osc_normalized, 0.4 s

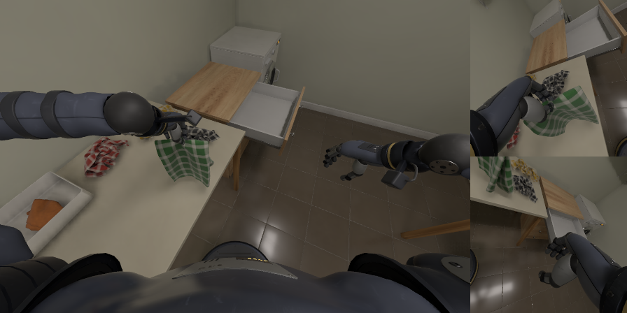R 363 -309 1053, 0 0 -100, 86 51 0, 40, tips 14 19 124, 21 74 125, 4 75 125, -12 75 122, -28 77 109. L 444 167 1092, 0 0 -100, -100 -1 0, 0, tips 16 -46 121, 22 -61 125, 4 -60 125, -13 -56 122, -28 -57 110. Base. Head 0 55. Camera 123 0 1469, 57 0 -82, 0 -100 0

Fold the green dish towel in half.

[0.002, -0.002, -0.002, 0.000, 0.000, 0.000, 0.16, 0.000, 0.000, 0.000, 0.000, 0.000, 0.000, 0.000, 0.000, 0.000, 0.000, 0.000, 0.000, 0.000, 0.000, 0.000, 0.000, 0.000, 0.000, 0.000, 0.000, 0.000, 1.00, 0.000, 0.000, 0.000, 0.000, 0.000, 0.000, 0.000, 0.000, 0.000, 0.000, 0.000, 0.000, 0.000, 0.000, 0.000, 0.000, 0.000, -0.363, 0.000, 0.000]
